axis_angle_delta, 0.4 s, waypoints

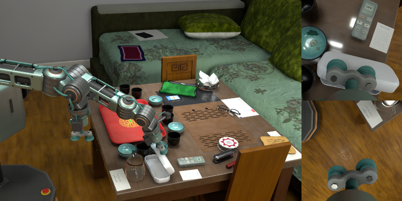R 611 -61 263, 2 6 -100, 91 42 4, 40. L 784 233 95, 29 30 -91, 73 -68 1, 40. Camera 1257 -859 967, -39 79 -48, 89 46 4

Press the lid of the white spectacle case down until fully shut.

right position: 0.0 0.0 0.0
left position: -0.8 -0.7 -2.4; rotation: -0.73 0.68 0.00 7.5
